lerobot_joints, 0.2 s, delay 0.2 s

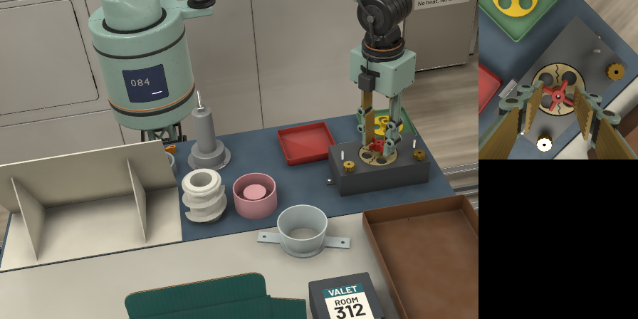R joints -41 49 91 0 40 -83, 677 562 107, 0 0 -100, 83 55 0, 49. Torso joints 156. Camera 1817 169 1037, -78 4 -63, 13 99 -10
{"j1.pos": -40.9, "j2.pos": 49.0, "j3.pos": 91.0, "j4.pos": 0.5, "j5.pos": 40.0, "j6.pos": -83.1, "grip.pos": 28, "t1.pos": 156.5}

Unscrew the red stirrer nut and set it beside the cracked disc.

{"j1.pos": -41.0, "j2.pos": 48.8, "j3.pos": 91.4, "j4.pos": -0.2, "j5.pos": 39.5, "j6.pos": -120.4, "grip.pos": 22, "t1.pos": 156.5}
